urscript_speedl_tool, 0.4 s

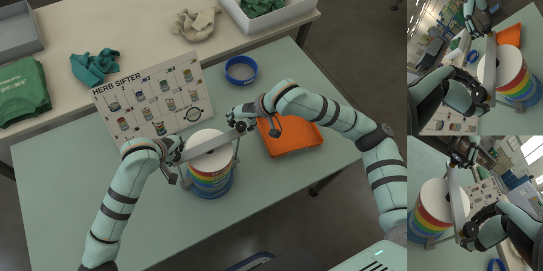R 89 748 423, 0 100 0, -94 0 35, 39, tips 13 13 105, 18 65 106, 4 65 105. L -105 747 328, -1 100 -1, -43 -1 -90, 39, tips 12 -13 104, 18 -65 105, 3 -65 105. Base. Camera 1062, -3 89 46, 100 3 0

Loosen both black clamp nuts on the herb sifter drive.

speedl(in_tool([0.000, 0.000, 0.001, 0.01, 0.01, 2.09]), a=5) # right
rq_move(134) # right
set_thumb([0.000, 0.000, 0.000]) # right
set_index([0.000, 0.000, 0.000]) # right
set_middle([0.000, 0.000, 0.000]) # right
speedl(in_tool([-0.003, -0.001, 0.003, 0.01, 0.01, 2.08]), a=5) # left
rq_move(134) # left
set_thumb([0.000, 0.000, 0.000]) # left
set_index([0.000, 0.000, 0.000]) # left
set_middle([0.000, 0.000, 0.000]) # left
set_base([0.000, 0.000, 0.000])
